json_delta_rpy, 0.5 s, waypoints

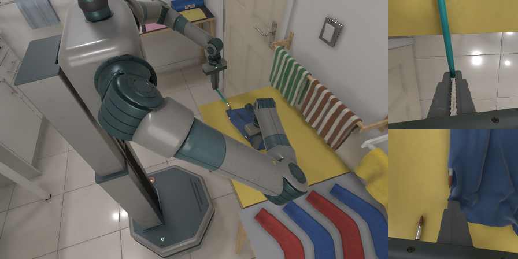R 510 -88 774, 0 0 -100, 100 9 0, 0. L 478 366 799, 0 0 -100, -100 -9 0, 9. Base. Camera 132 -585 1641, 12 63 -77, 95 -30 -9

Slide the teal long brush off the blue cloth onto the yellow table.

{"right": {"position": {"x": -0.1, "y": -0.4, "z": -1.8}, "rotation": {"roll": -0.1, "pitch": 0.0, "yaw": 0.0}}, "left": {"position": {"x": -0.1, "y": 2.0, "z": -0.5}, "rotation": {"roll": 0.1, "pitch": -0.1, "yaw": 0.0}, "grip": 0.05}, "base": {"forward": 0.0, "left": 0.3, "turn_left": 0.0}}
